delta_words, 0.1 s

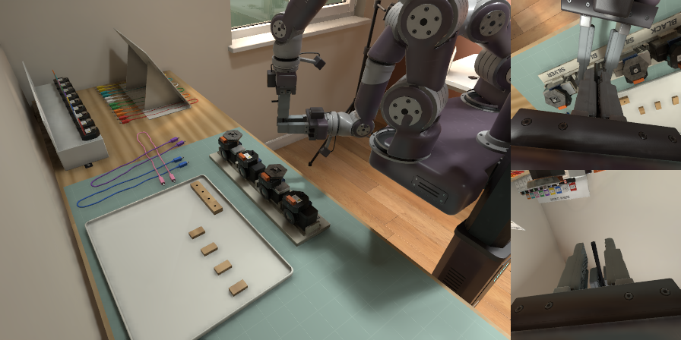R 74 464 798, -100 1 -1, 1 0 -100, 26. L 77 424 797, 1 100 0, 1 0 -100, 8. Base. Camera 657, 0 62 79, 100 0 0

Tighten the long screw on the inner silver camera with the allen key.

R right 0 tipaway 0 L right 0 close 8 B500500500
